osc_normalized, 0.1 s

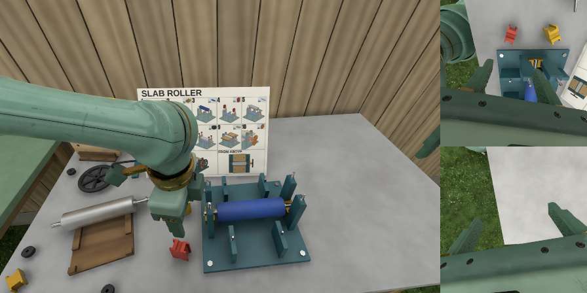R 320 -417 305, 1 0 -100, 99 15 1, 110. L 362 44 197, 1 -1 -100, 97 -23 1, 66. Base. Head -6 43. Camera 153 -8 567, 73 -7 -68, -10 -100 0

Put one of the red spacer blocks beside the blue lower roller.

[0.000, 0.000, 0.000, 0.000, 0.000, 0.000, -1.00, -0.011, 0.021, -0.119, -0.006, -0.005, -0.026, -0.21, 0.000, 0.000, 0.000, 0.000, 0.000]
